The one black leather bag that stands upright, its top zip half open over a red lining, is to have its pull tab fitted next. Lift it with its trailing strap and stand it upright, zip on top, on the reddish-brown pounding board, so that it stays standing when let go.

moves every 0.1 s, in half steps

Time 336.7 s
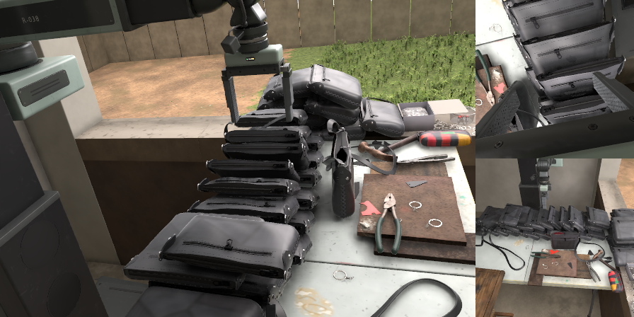C527 R500581456500600500405500530110e476514463

R500500500500500500460
R514500507498500500460
R537500518495498503460
R563500531489498505500
R578498537487496505460
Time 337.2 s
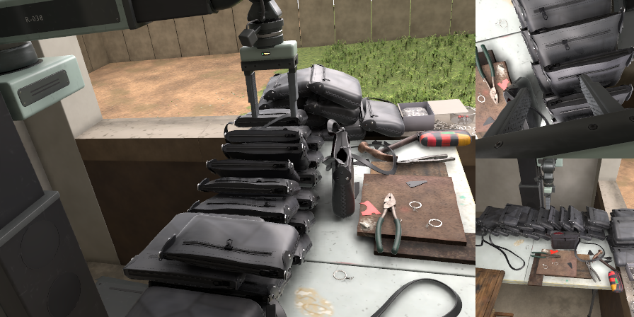C527 R510581461498600494404500529070e484514468

R585496540484496504489
R588496541484496504500
R588494543484498504500
R588494541484496504500
R588492541484496504500
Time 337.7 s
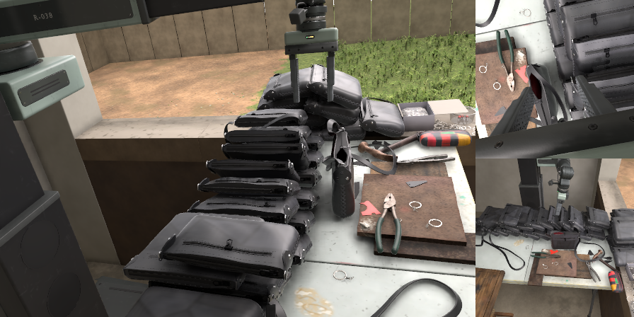C527 R533580472494598480403499526063e510514485

R588490543484496504500
R576492538486496503500
R558494528490498500500
R534494515494498499500
R514498507
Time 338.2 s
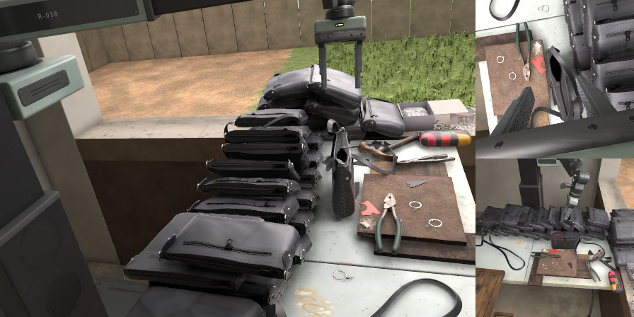C527 R549578480492595470403500524063e528514499

R502500501500500500500
hold
hold
R500504500
R500514500e498514500
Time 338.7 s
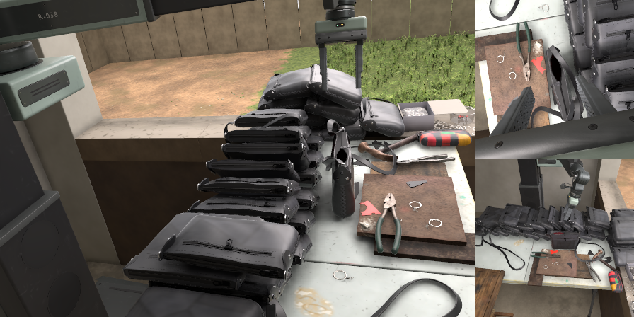C527 R549579480492595470403500524063e529514499

R500530500e498530500
R500544500e498540499
R500554500e497546495
R500560500e496546493
R500558500e497544495
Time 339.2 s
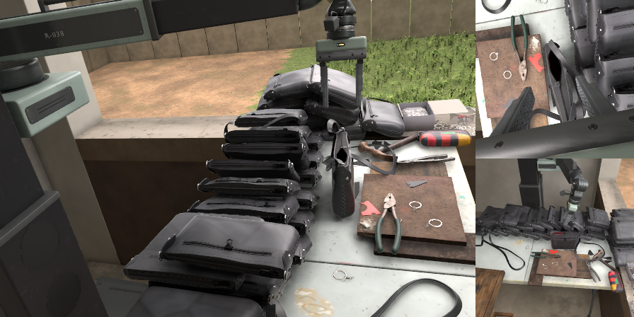C527 R549590480493596472403500524063e529525498

R500554500e498544500
R500556500e498544500
R500554502e498544500
R500554500e498544500
R500554500e498544500
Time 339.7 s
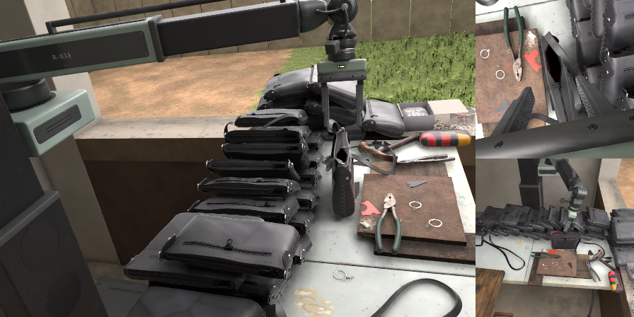C527 R549603480493596471403500524063e529537498

R500546500e499544504
R500532500e502536508
R500514500e499516504
hold
hold
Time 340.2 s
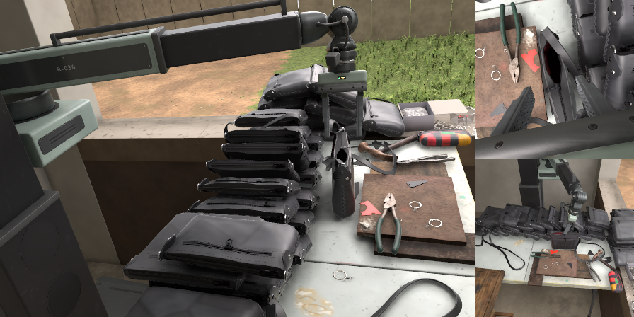C527 R549608480492595470403500524063e529544499

hold
hold
R500504500
R500518500e499518502
R500534500e498534500
R500548500e498542499
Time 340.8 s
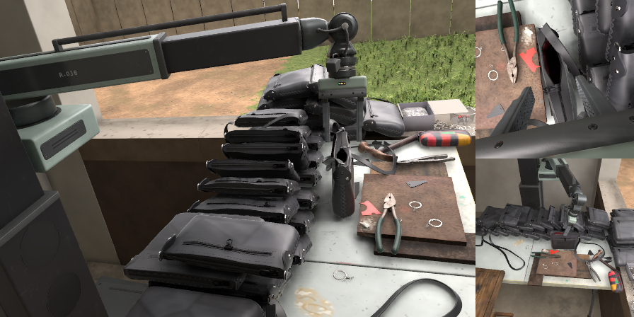C527 R549613480492595470403500524063e529548499

R500558500e497546495
R500558500e497546495
R500556500e498546499
R500554502e498544500
R500550502e499544502
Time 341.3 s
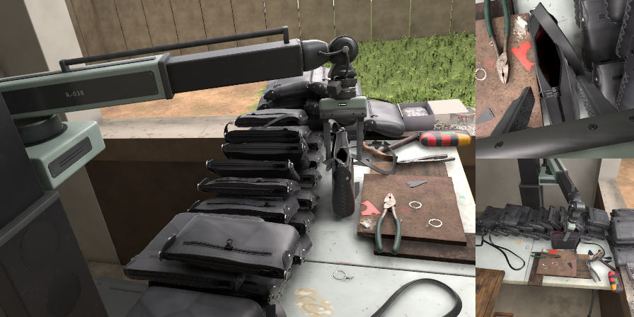C527 R549626480493596471403500524063e528561498

R500540500e500542508
R500522500
hold
hold
R498500500
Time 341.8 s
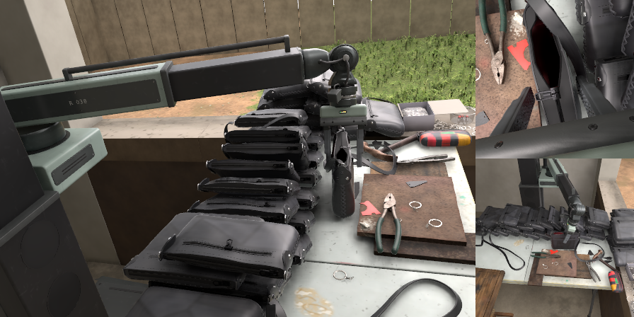C527 R549630480492595470403500524063e529566499

R496500501500500500460
R496500501500500500460
R498498500500500500460
R500498500500500500460
R500500500500500500490
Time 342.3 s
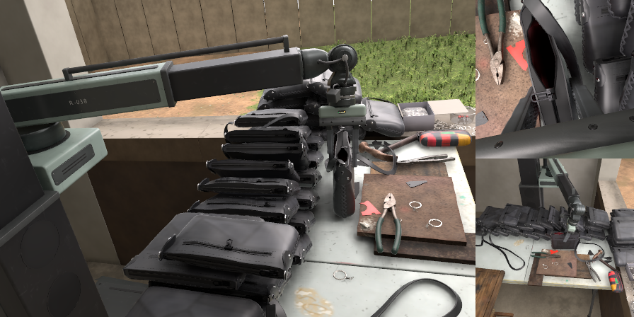C527 R548630480493595470403500524045e528566499

R500500500500500500490
R500500500500500500490
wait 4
R498496500
R500482500e499484502
R500464500e500466502
R500450500e501456504
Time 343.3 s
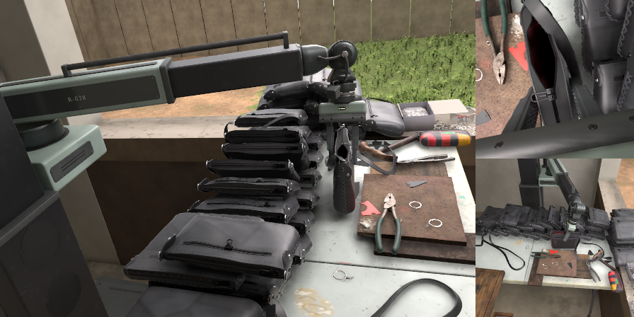C527 R548626480492595470403500524045e528562499

R498444500e501454506
R500446500500500500500e501454506
R500454500e500456500
R500470500e499470496
Re500490498
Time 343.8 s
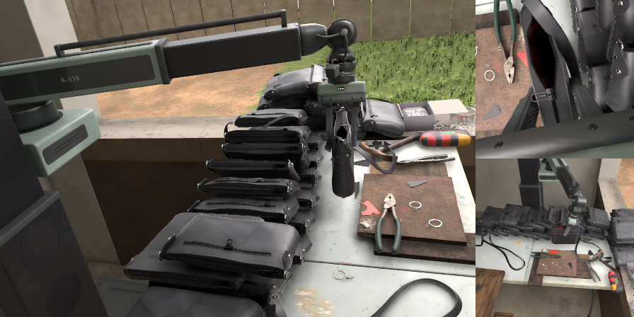C527 R548615480492595470403500524045e528551499

hold
hold
hold
R510500498500490500500
R521500493500480500500
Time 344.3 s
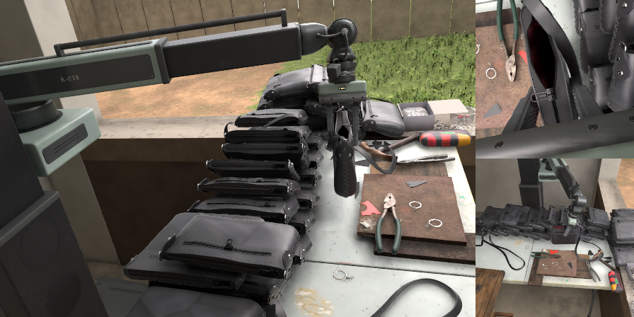C527 R549615479494595470402500519045e528551499

R532500488500472500500
R538500487500468500500
R540500487500466498500
R539500489500466498500
R539498489500464500500
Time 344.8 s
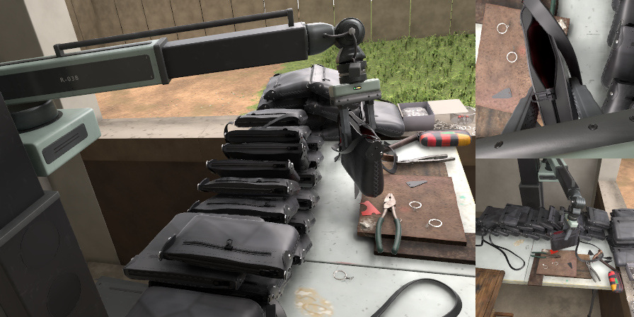C527 R559615476503595469401500489045e532551496

R540500487500464500500
R540500487500466500500
R538498487500466498500
R539498489500466498500
R539500489500466500500
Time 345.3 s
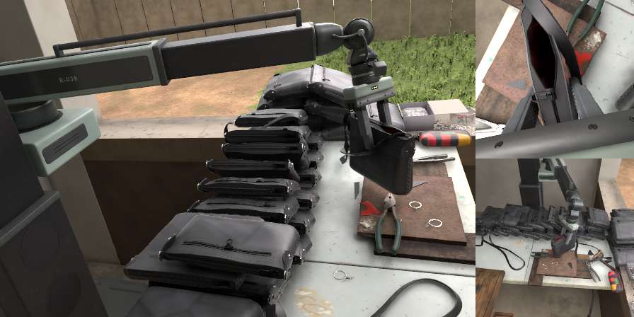C527 R570615473513595472409500458045e536551492

R540500489500464500500
R539500489500464500500
R537498489500466498500
R539498489500466498500
R536500488500468500500
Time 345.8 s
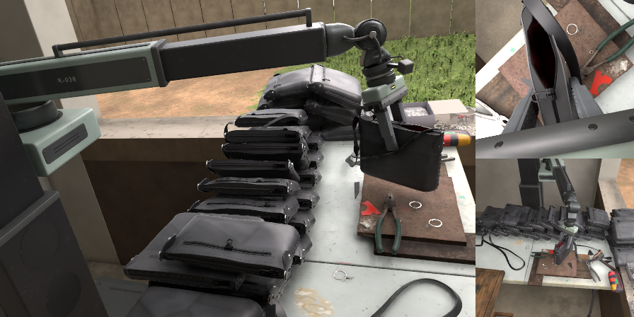C527 R581615470521595477428500431045e541551486

R533500490500470500500
R527500494500474500500
R519498495500480498500
R511498495
R501500498500498500500
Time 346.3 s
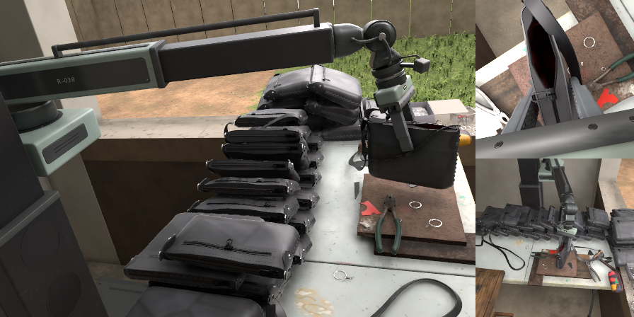C527 R586615468525595481441500420045e544551482

R500500500
hold
hold
hold
hold
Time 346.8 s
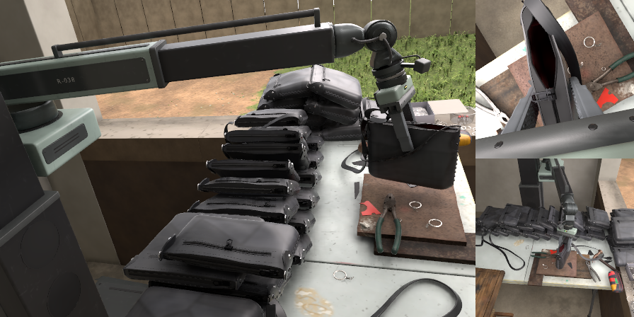C527 R586615468525595481440500420045e545551482

hold
R498504500e498506500
R498518500e498520500
R500534500e500534500
R500542500e500542498
